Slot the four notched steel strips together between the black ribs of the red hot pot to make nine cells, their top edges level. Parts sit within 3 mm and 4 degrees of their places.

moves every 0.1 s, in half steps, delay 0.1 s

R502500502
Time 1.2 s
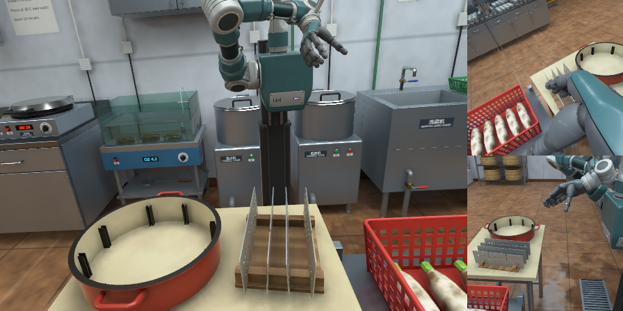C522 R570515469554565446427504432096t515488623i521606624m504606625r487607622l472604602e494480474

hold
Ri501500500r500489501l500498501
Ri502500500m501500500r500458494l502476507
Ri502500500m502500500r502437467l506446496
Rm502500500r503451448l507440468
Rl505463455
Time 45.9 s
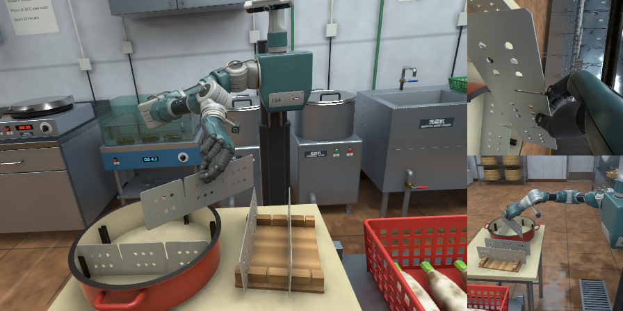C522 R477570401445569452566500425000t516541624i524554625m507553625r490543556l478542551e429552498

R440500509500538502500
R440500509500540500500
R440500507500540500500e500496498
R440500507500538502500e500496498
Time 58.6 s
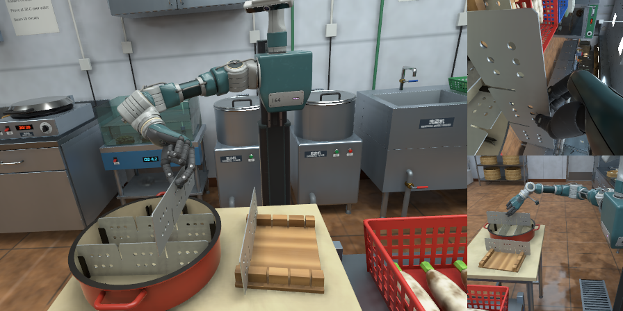C522 R460570395499567426600499498000t515541624i524553625m506553625r490542556l478542551e423544508

R394500504500496500500
R406502505500496500500e505498486
R422500504
R448504505500498502500
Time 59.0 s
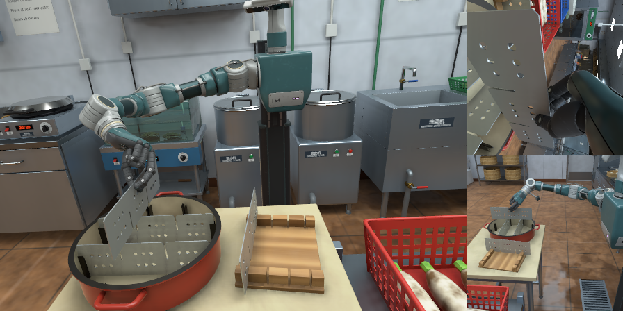C522 R437571395502567426600499502000t515541624i524553625m506553625r490543556l478542551e423544507

R472514503
R490518503
R498514502
R502506504
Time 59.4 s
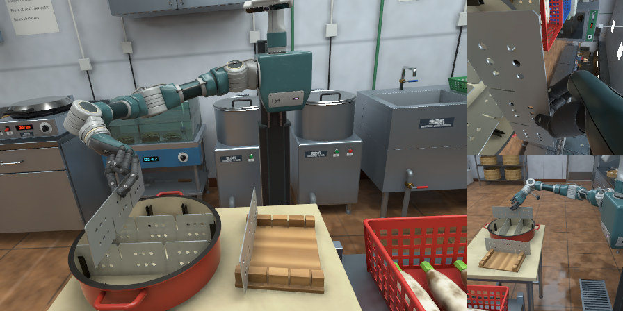C522 R429573395503567426600499503000t515541624i524553625m506553625r490543556l478542551e424545505

R502500504
hold
hold
R506502502500502500500
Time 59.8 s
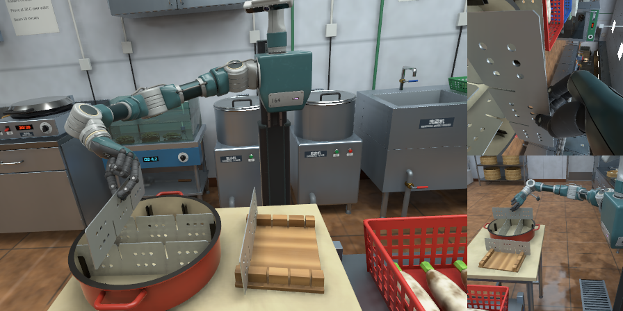C522 R429575395502567426600500503000t515541624i524553625m506553625r490543556l478542551e424545505

R508508500500504500500
R508516500
R504522502
R502524504
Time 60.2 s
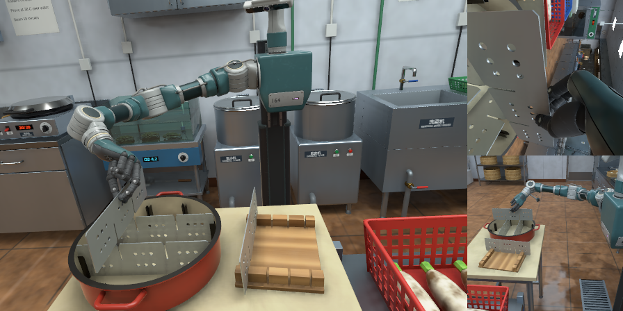C522 R430577394501567426600500501000t515541624i524553625m506553625r490543556l478542551e424546506

R502524504
R500524506
R500524506
R500520504
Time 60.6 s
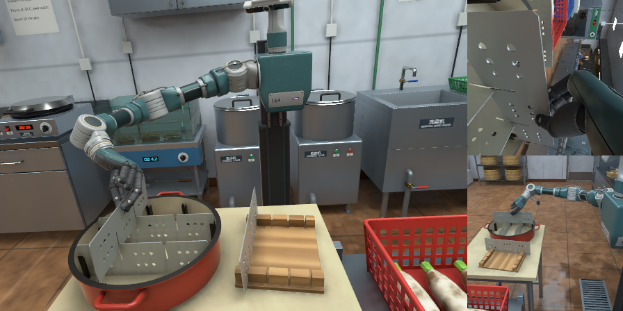C522 R430583394501567426600500501000t515541624i524553625m506553625r490543556l478542551e424548506

R502514502
R502506504t499515494
R502500504
hold
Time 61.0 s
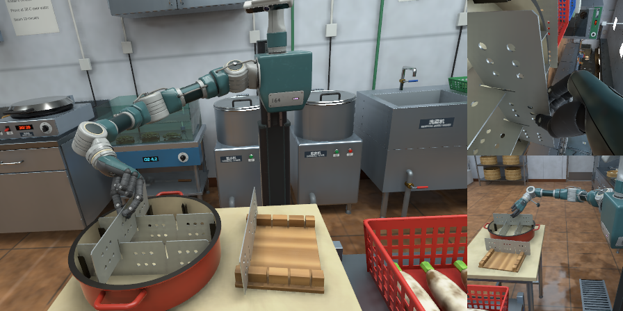C522 R429587394501567426600500501000t515541624i524553625m506553625r490543556l478542551e425549506

hold
R498502504
R496510504
R498518504
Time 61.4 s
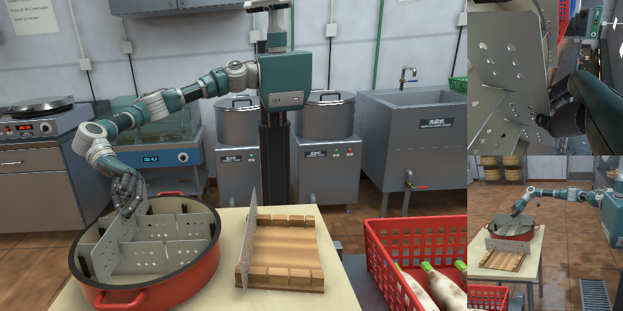C522 R429587394501567426600500501000t515541624i524553625m506553625r490543556l478542551e425550506

R500524502
R502532502e507510490
R502538504e507512490
R502536504e507514490
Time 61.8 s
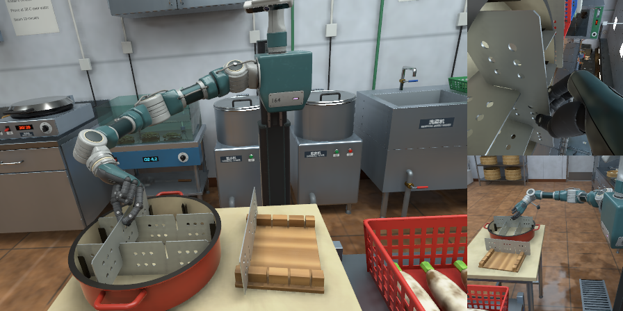C522 R429593394501567426600499501000t515541624i524553625m506553625r490543556l478542551e425551505

R502532504e507516490
R502522504
R502512504
hold
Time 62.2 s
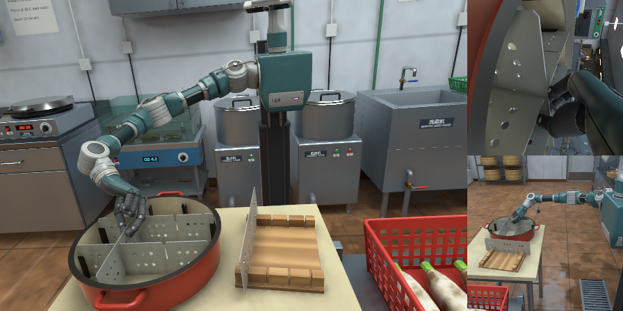C522 R428600394501567426600499501000t515541624i524553625m506553625r490543556l478542551e426554504

hold
R502500502t500511495i498493497m500495497
R502502502t500504498i499498499m500498499
Rt500499500i500501500m500501500
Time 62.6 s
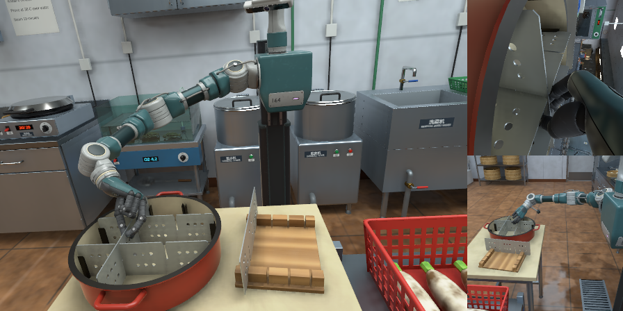C522 R428601394501567426600499501000t515541624i524553625m506553625r490543556l478542551e427554504

Rt500499500i500501500m500502500
Rt500498500i500502500m500502500
R502498502t500498500i500502500m500502500
R504488504t500495500i500506500m500505500r500499501l500499501
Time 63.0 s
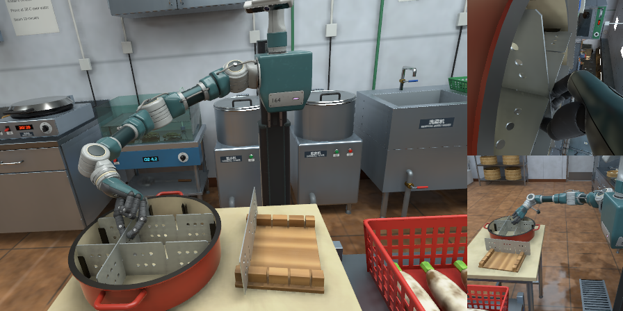C522 R428601394501567426600500501002t515538624i524555625m506555625r490543556l478542551e427554504

R504476504t500492500i500508500m500508500r500500503l500500503
R504454504r500498506l500499503
R508438504r500499503l501498506
R528438504r500497504l501499503
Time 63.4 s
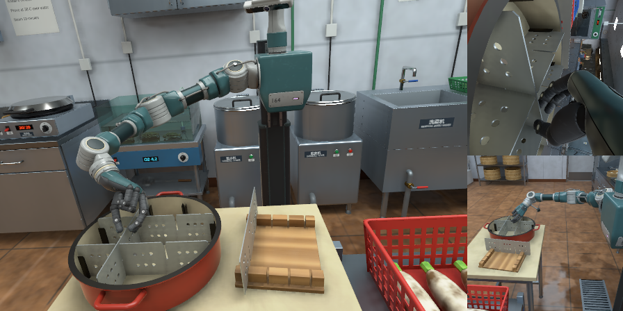C522 R429595394501567426600500501017t514531624i524563625m506563625r490541561l478541554e426553505

R552452503500502500500m501500500r500498503l500500503
R582472504500504500500r500499503l500500502e489486521
R602486507500504500500e489484519
R615494508500504500500r500501502e493490514
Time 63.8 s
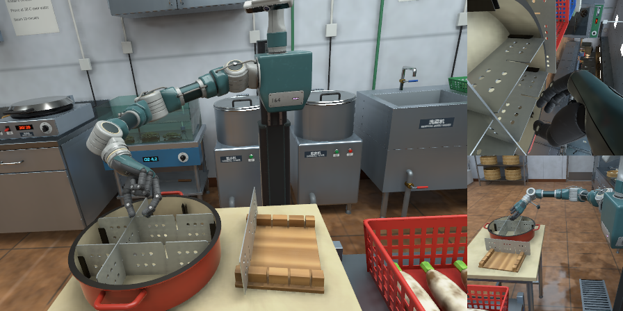C522 R441587395499567426600500499018t515530624i524564625m507563625r490539564l478540558e423549508

R619494508500506500500l501500501
R621496508
R621494508500504500500l500499501
R621496508500504500500
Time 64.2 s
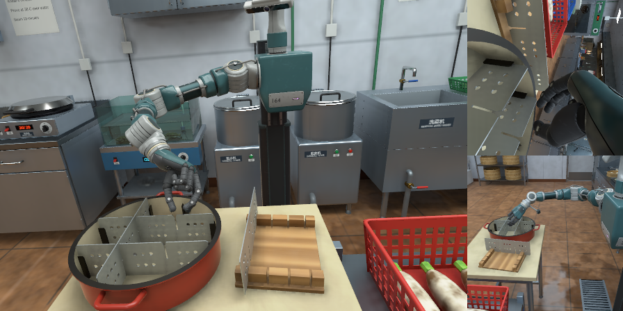C522 R465587397496568426600500495018t515530624i524564625m507563625r490540566l479540559e422547510

R619494508500506500500
R615496508
R606496506500504498500e520502461
R588500505500504498500
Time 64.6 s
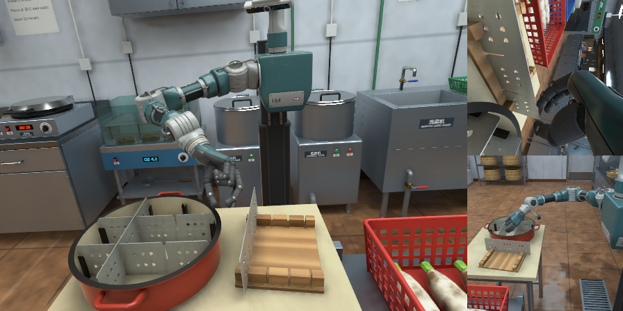C522 R488586398494568427600501492018t515530624i524564625m507563625r490540566l478539560e425548504

R568502506500504500500
R540512506
R518516505
R504514504
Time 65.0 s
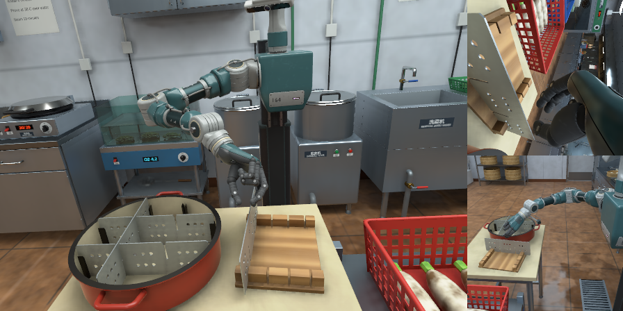C522 R500588399492568427599501490018t515530624i524564625m507563625r490540566l478539560e429549498

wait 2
R502498502
hold
R506504500
R512512497
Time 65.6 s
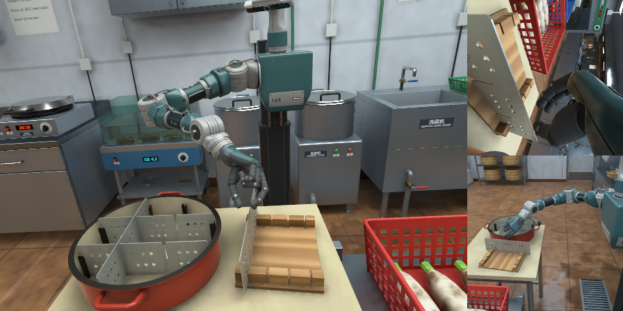C522 R500589399492568427599501490018t515530624i524564625m507563625r490540566l478539560e429550498

R512526497
R510534497
R508536500
R504530502
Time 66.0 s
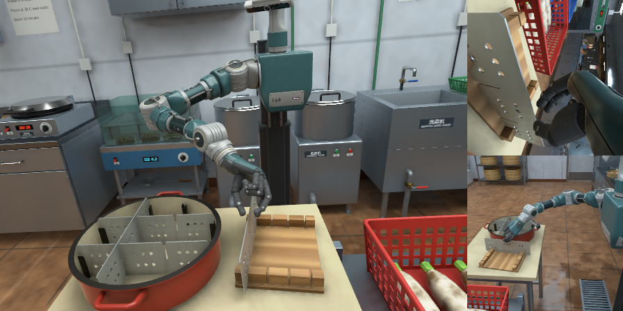C522 R502595398492568427599500490018t515530624i524564625m507563625r490540566l478539560e430552496

R502526502
R502520502
hold
R502502504
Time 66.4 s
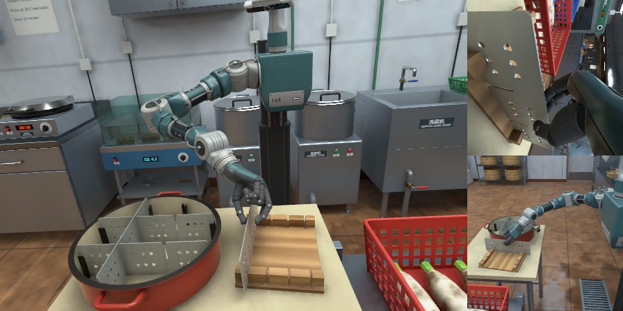C522 R502600398492568427599501490018t515530624i524564625m507563625r490540566l478539560e431555496

hold
hold
Rt500501500i500497500m500498500
Rt500504500i500495500m500496500
Ri500495500m500496500
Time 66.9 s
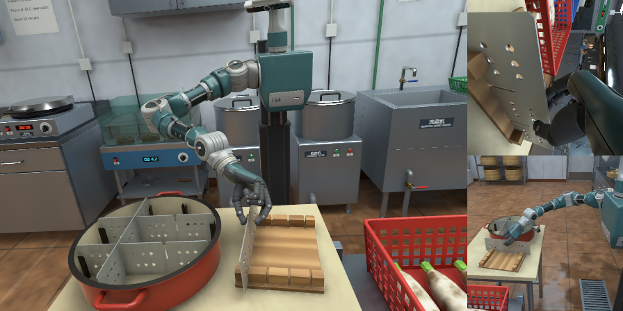C522 R502600398492568427599500490018t515530624i524563625m507563625r490540566l478539560e431555496

Ri500495500m500495500
Rt500503500i500495500m500495500
Ri500495500m500495500
Rt500503500i500494500m500495500
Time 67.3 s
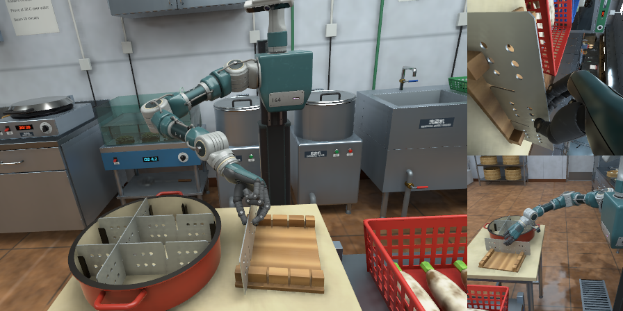C522 R502600398492568427599500490007t515534624i524557626m507557625r490540566l478539560e431555496

Rt500503500m500495500
Rt500503500
Ri499497499m499499500
Rt501508497i498494498m499497498r500500498l501501498
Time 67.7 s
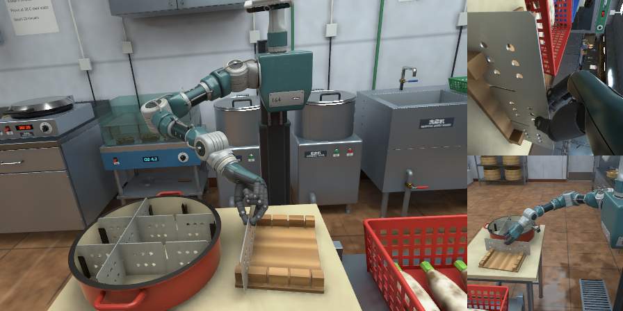C522 R502600398492568427599500490000t515537624i524552626m507552625r490540566l478539560e431555496

Rt502514494i498492496m499494496r500500497
Rt502516494i498491496r500500497l501501497
Ri498491496m500494496r500500497
Ri497491497m500494497r500500497l501500498
R504490502r500500497l500500498
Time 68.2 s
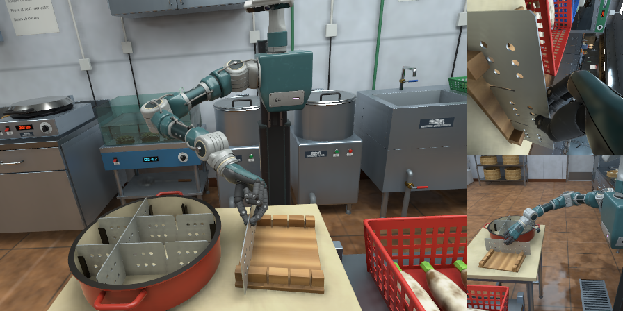C522 R502600398492568427599500490000t515538624i525551625m507550624r490540562l479540556e431555496

R506480502r500500497l500500498
R506462502
R504444502r500501497l500501498
R502422504
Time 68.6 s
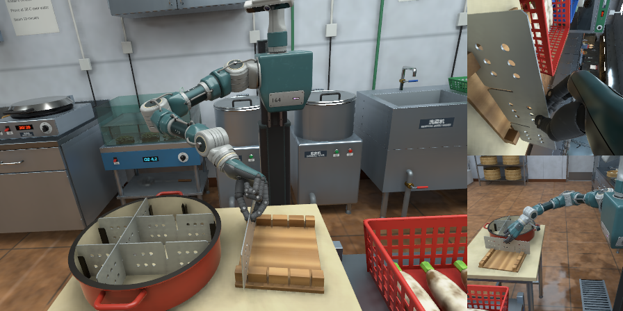C522 R503596398492568427599500490000t516539624i524551626m507551625r490540559l479540554e431554496

R502408504
R502400502t500515494r500501499l500501498
R496406502e494464496
R478426501500498500500
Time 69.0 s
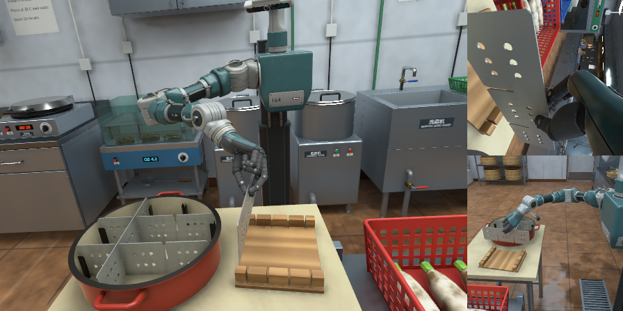C522 R502578398492568427599500490000t515539624i524551626m507551625r490541557l478541552e430548495

R454448500500496500500r499501499
R426476498500496500500
R406492495500494500500
R394504496500492500500
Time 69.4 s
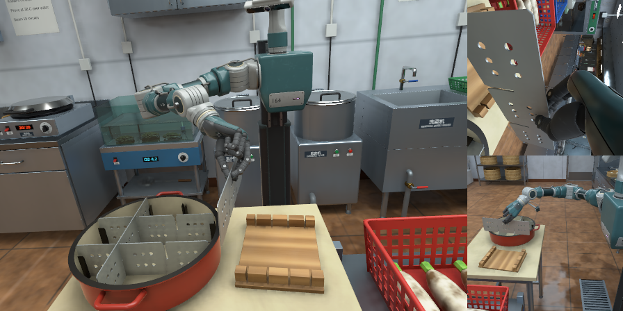C522 R491569397494568427600500492000t515539624i524551626m507551625r490542556l478542551e427543499

R392502496500492500500
R394502496500492502500
R398500495500492502500
R412502497500494500500e496496508
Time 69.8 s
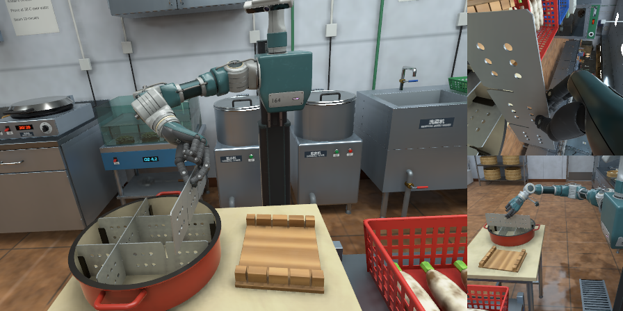C522 R468570395499568427600500498000t515539624i524551626m507551625r490542556l478542551e424544505

R432504498500496500500
R460510500
R482518503500498502500
R496518502
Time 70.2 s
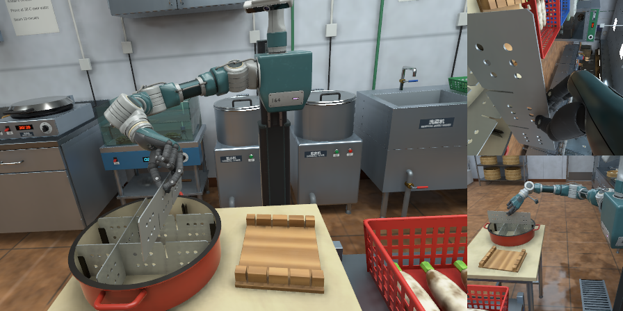C522 R455572394501568427600500501000t515539624i524551626m507551625r490542556l478542551e423543507

R502510502
R504504502
hold
R502498504
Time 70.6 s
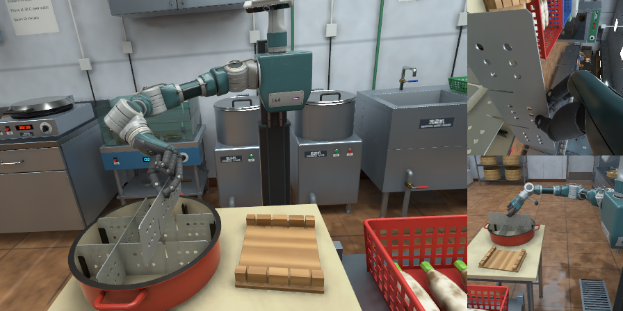C522 R455575394501568427600500502000t515539623i524551626m507551625r490542556l478542551e423544507

hold
hold
R504498500500498500500
R508502498502496500500
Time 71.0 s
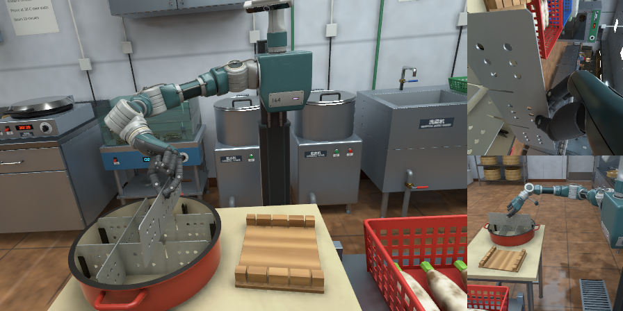C522 R455575394501568427600500502000t515539623i524551626m507551625r490542556l478542551e423545507

R508512498
R506520500
R502526502
R502526504
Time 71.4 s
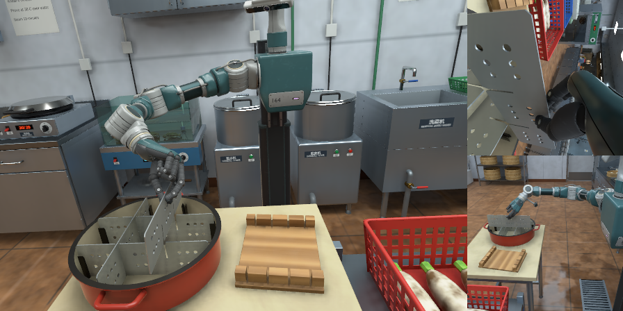C522 R456579393503569428600500504000t515539623i524551626m507551625r490542556l478542551e424546505

R504526504
R504524504t499514495r500501500
R504522504
R502516504
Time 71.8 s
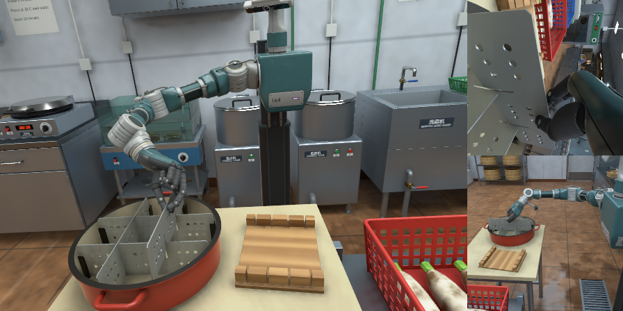C522 R456585393503569428600500504000t515539624i524550626m507551625r490543556l478542551e424548505

R502508504
hold
hold
R498502504
R494510504498500500500
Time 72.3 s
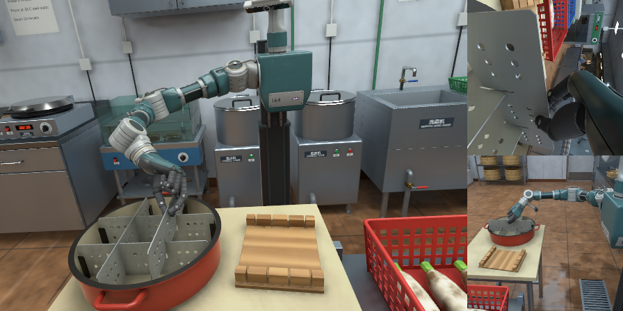C522 R456587393503569428600500504000t515538624i524550626m507551625r490543556l478542551e425549505

R494518504496500500500
R498524502
R502532502
R502538502
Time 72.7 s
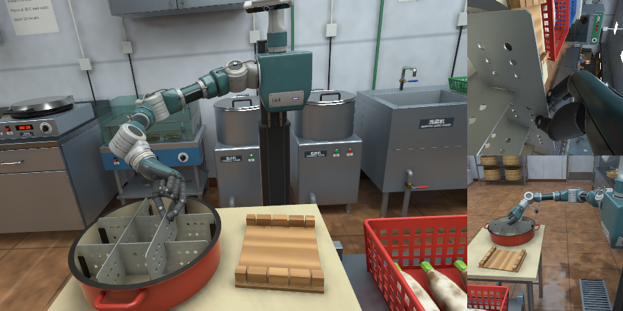C522 R455591393503568427600500504000t515538624i524551626m507550625r490543556l478542551e425551506

R502538504
R502532504e504508496
R502522504
R500510502
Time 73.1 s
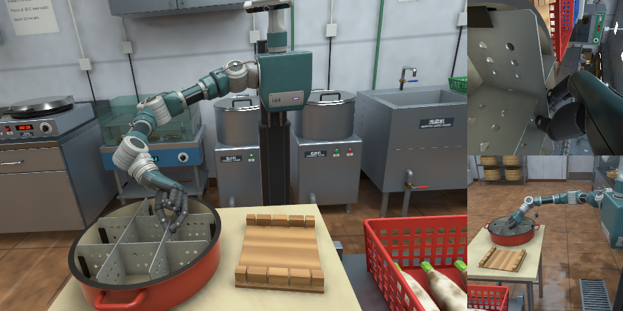C522 R455599393503568427600500504000t515538624i524551626m507550625r490543556l478542551e426553506

R502502502
hold
hold
R502502502t500508498i499496499m499497499
Rt501500500i500499500m500499500
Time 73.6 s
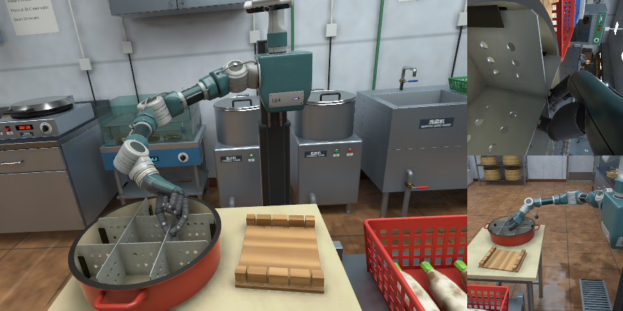C522 R455601393503568426600500504000t515538624i524551626m507550625r490543556l478542551e426554505

Rt500499500i500501500m500501500
Rt500498499i500503500m500502499
Rt500498500i500503500m500503500
Rt500498500i501507501m500503500
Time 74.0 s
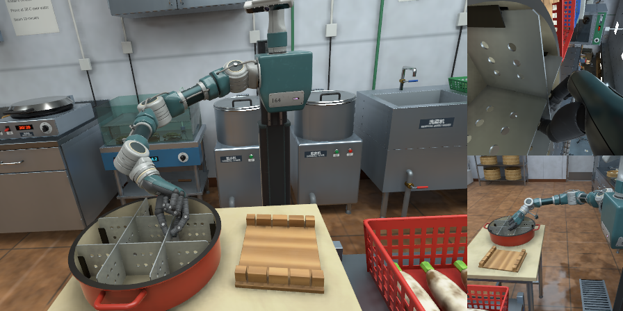C522 R455601393503568426600500504001t515536624i523551626m507552624r490543556l478542551e426554505

R502490504t500492500i501514500m500510500r500498503l501498502
R502478504t500487500i501522498m500515500r500497504l501498503
R502456504t500483501i500519499m500518501r500498507l501498506
R504438506t500482500i500518499m500518501
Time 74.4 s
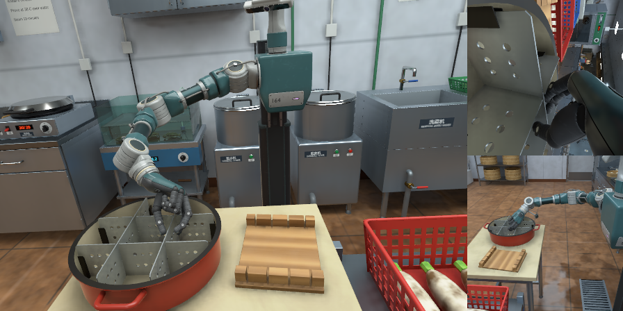C522 R455599393503568427600500504025t515526624i524567625m507565625r490540560l479540554e425553506

R509420520t500489500r500500504l500499503
R514412539t500496500l500500502
R519414559r500500502l500500502
R524422569
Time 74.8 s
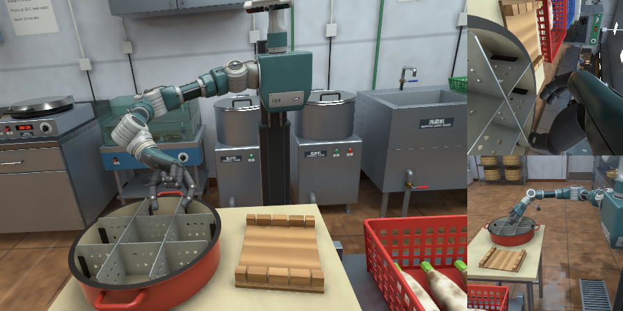C522 R457583399502568426600500503053t515512624i524580625m507580626r490540565l478539558e422547510

R523436563
R519450551
R514466535
R509478522
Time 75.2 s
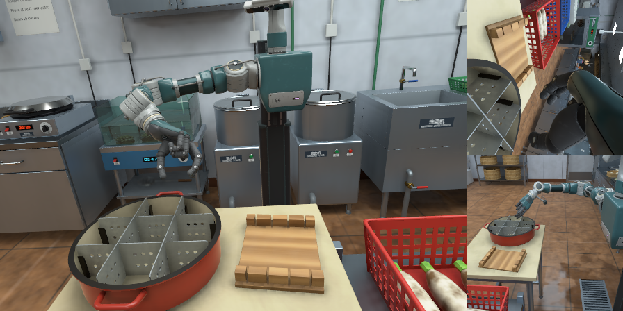C522 R460571411502568426600501503052t515513625i524581625m507580626r490540566l478539559e418540521

R507488510
hold
hold
hold
hold
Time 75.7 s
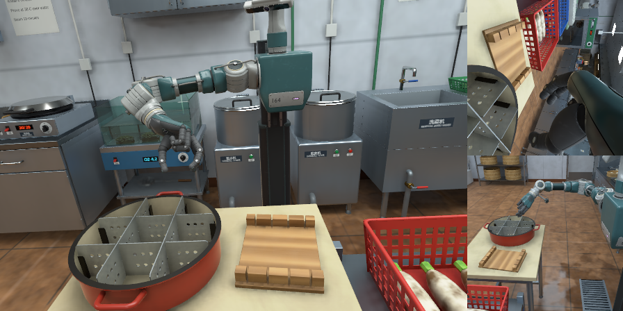C522 R461569412503568427600500504052t515513625i524581625m507580626r490540566l478539559e417538523

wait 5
R502498504
hold
hold
hold
hold
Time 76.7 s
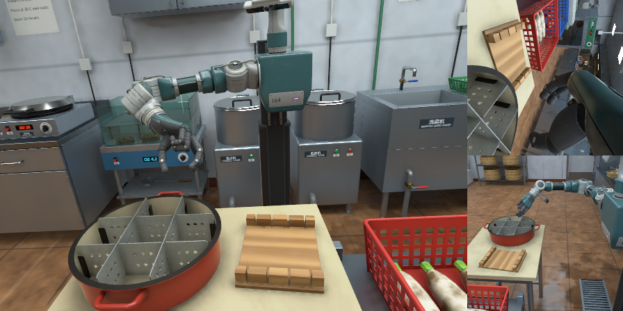C522 R461569413503568427600500504052t515513625i524581625m507580626r490540566l478539559e417538523

hold
hold
hold
hold
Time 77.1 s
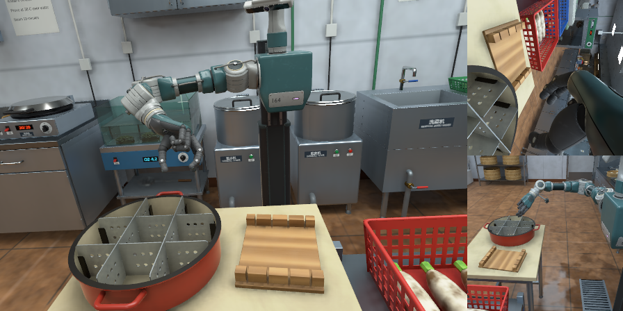C522 R461569413503568427600500504052t515513625i524581625m507580626r490540566l478539559e417538523

done
